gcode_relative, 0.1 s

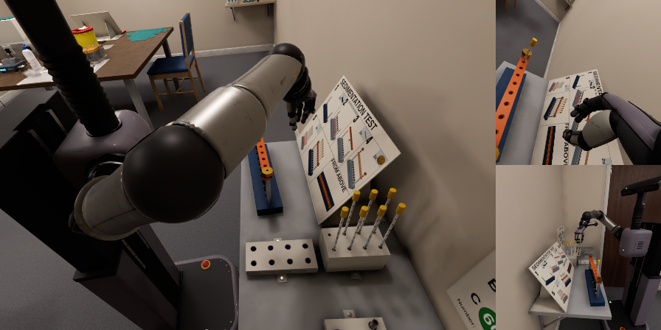R 471 33 1096, 0 0 -100, 67 74 0, 22, tips 12 22 104, 20 57 105, 5 57 105, -8 34 55. Base. Camera 310 -466 1437, 4 74 -67, 99 -14 -9

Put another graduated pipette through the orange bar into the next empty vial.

G91 G1 X8.1 Y-22.7 Z-1.4 A0.0 B0.0 C0.0 S21.7
